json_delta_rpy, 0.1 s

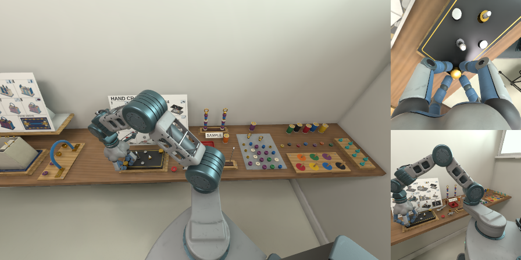R 573 61 53, -1 -4 -100, -72 70 -2, 29, tips 0 -24 157, 24 0 157, 0 24 157, -25 0 157. Base. Head -43 45. Camera -1 107 742, 52 -48 -71, -68 -73 0

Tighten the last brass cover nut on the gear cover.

{"arm": {"grip": 0.13, "thumb": {"thumb_x": 0.0, "thumb_y": 1.0, "thumb_z": 0.0}, "middle": {"middle_x": 0.0, "middle_y": -1.0, "middle_z": 0.0}, "ring": {"ring_x": 1.0, "ring_y": 0.0, "ring_z": 0.0}}}
